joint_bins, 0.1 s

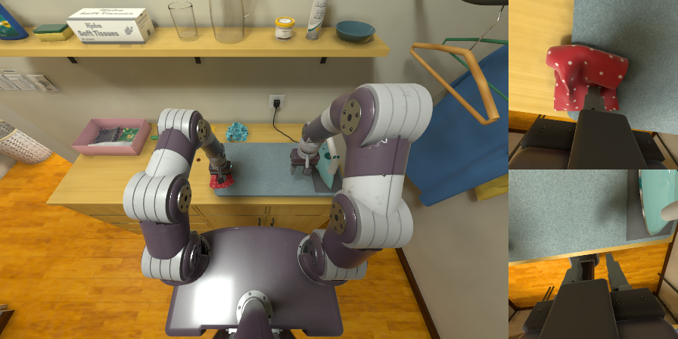R joints -1 13 20 114 -1 33 -1, 392 -187 1071, 0 0 -100, 3 -100 0, 46. L joints -5 32 39 88 1 21 5, 438 154 927, 1 0 -100, 0 -100 0, 0. Torso joints 812. Base. Head 0 57. Camera 12 -1 1674, 54 0 -84, 0 -100 0

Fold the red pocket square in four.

128 128 128 128 128 128 128 125 129 127 128 129 128 127 127 0 128 128 128 128 128 128
